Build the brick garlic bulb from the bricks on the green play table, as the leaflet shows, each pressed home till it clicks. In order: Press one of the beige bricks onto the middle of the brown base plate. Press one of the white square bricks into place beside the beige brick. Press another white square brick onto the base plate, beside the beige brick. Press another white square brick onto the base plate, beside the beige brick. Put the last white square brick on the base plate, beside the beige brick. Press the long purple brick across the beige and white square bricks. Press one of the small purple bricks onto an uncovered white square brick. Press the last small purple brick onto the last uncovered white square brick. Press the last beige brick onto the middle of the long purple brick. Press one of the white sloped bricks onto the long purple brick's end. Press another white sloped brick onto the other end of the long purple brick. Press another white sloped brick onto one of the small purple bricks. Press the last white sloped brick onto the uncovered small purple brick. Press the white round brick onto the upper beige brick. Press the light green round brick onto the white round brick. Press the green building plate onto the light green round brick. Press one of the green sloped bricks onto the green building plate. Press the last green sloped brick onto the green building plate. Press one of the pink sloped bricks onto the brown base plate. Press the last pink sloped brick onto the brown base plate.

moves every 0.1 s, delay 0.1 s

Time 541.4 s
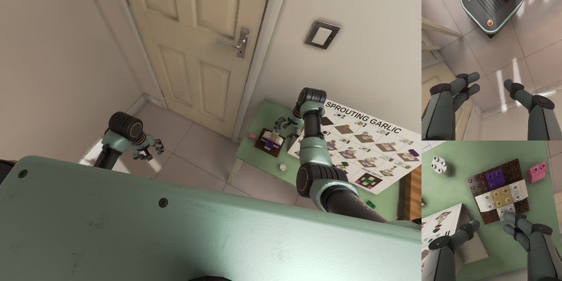C565 R591677346496600494432502573041t500470645i512529647m488528647e575612272 L438665314500600500414500448041t500530646i512471647m488472646e408618241

hold
R500495498500504500500t500498501i500505501m500502500
R502484495500512499500t500498500
R504475487501523499500t500499500i500501499
R506472476501532499500i500498499
R507476469501538498500
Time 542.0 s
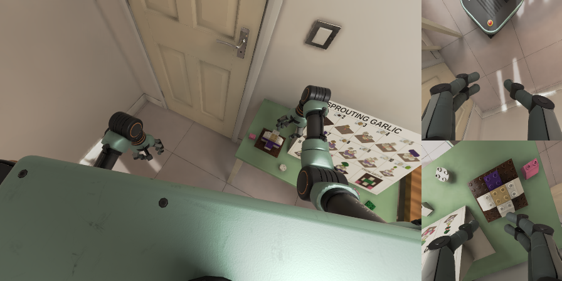C565 R592671343496600495446502584045t500469646i512533648m488530647e576614268 L438665314500600500414500448041t500530646i512471647m488472646e408618241

R507481467501539498500i500498499
R508487466500541499500
R510493467500541499500
R512501470500540499500
R515509473500540499500
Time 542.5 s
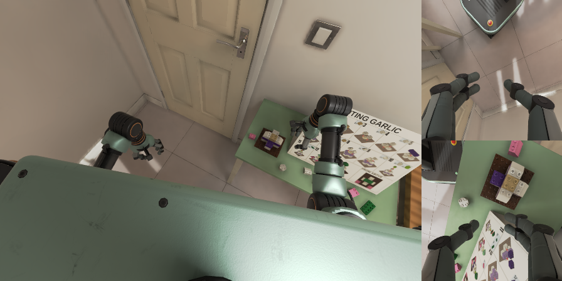C565 R596662327498600500515501599044t500469645i512530647m488530647e582621251 L438665314500600500414500448041t500530646i512471647m488472646e408618241

R516515476500540499500
R517518477500541499500
R518520478500541500500
R520520478500541500500
R521519478500539500500
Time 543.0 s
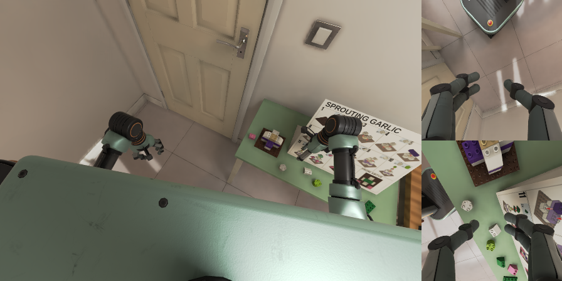C565 R605670314499600501579500561044t500469645i512530646m488530647e591621236 L438665314500600500414500448041t500530646i512471647m488472646e408618241

R524520476499538500500
R522520479499533500500
R518519483500527500500
R511514489500517500500
R504506494500508499500
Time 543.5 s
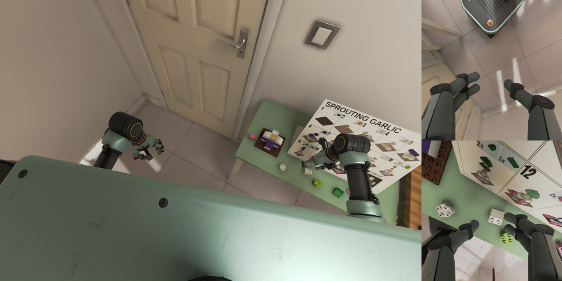C565 R616681304499600500600501502044t500469645i512530646m488530647e599617226 L438665314500600500414500448041t500530646i512471647m488472646e407618241

R500501498500502499500
hold
hold
hold
hold
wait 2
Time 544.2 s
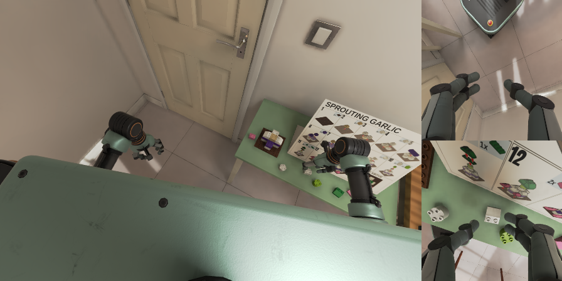C565 R617683302500600500600500495044t500469645i512530646m488530647e600617225 L438665314500600500414500448041t500530646i512471647m488472646e407618241

R499499500
hold
R499499499
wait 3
R501502501500499500500
R502507502
R501511501500499500500
